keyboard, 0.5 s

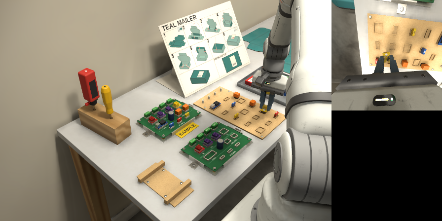R 329 668 918, 0 100 0, -82 0 57, 15. Base. Camera 715, -2 59 81, 100 4 0

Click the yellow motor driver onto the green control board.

> a31 r24 s18 q41 x15
